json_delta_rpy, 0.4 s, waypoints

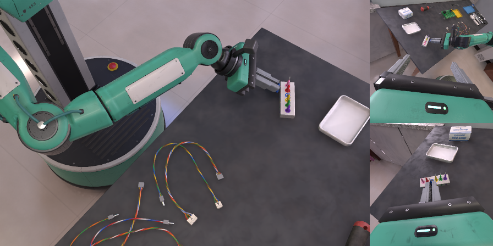R 704 160 58, 69 45 -57, 54 -84 0, 5. L 569 391 271, 43 -66 -62, -71 -67 23, 110. Camera 934 -374 853, -36 35 -87, 77 64 -6

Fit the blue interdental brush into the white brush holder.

{"right": {"position": {"x": 24.1, "y": 14.7, "z": -10.0}, "grip": 0.00}, "left": {"position": {"x": 0.2, "y": -0.7, "z": 0.3}}}
